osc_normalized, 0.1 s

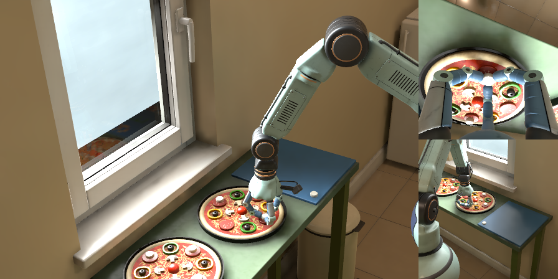R 461 144 26, 0 0 -100, 34 94 0, 20, tips 0 -18 132, 16 9 133, -15 8 133. Base. Camera -81 1436 1097, 42 -76 -50, -89 -46 -5

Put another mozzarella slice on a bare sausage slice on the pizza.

[-0.002, -0.001, 0.053, 0.000, 0.000, 0.000, 0.67, 0.000, -0.014, -0.001, 0.016, 0.007, 0.001, -0.014, 0.007, 0.001, 0.000, 0.000, 0.000]
